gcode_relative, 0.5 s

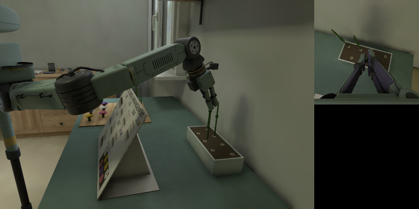R 929 -93 231, 52 13 -84, 24 -97 -1, 5. Base. Camera 565 -778 465, 20 93 -31, 98 -21 2

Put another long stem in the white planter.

G91 G1 X49.6 Y-20.3 Z-9.6 A0.0 B0.0 C0.0 S0.0
